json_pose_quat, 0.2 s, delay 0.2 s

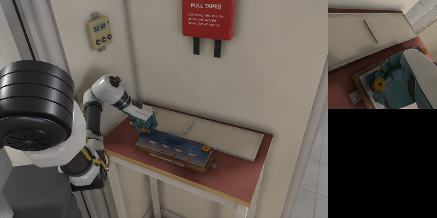R 479 -314 930, 1 1 -100, -7 -100 -1, 19, tips 14 29 124, 24 63 125, 6 62 125, -10 40 57, -22 41 52. Base. Camera -312 -335 1525, 84 -6 -54, -11 -99 -6
{"arm": {"position": [0.479, -0.314, 0.930], "rotation": [0.004, -0.999, 0.034, -0.004], "gripper": 0.019, "thumb": [0.014, 0.029, 0.124], "index": [0.024, 0.063, 0.125], "middle": [0.006, 0.062, 0.125], "ring": [-0.010, 0.040, 0.057], "little": [-0.022, 0.041, 0.052]}, "base": [0.000, 0.000, 0.000]}

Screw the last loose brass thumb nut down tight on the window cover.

{"arm": {"position": [0.480, -0.315, 0.931], "rotation": [0.000, -0.986, 0.169, 0.001], "gripper": 0.004, "thumb": [0.017, 0.047, 0.119], "index": [0.022, 0.055, 0.122], "middle": [0.006, 0.056, 0.122], "ring": [-0.010, 0.042, 0.056], "little": [-0.021, 0.041, 0.052]}}
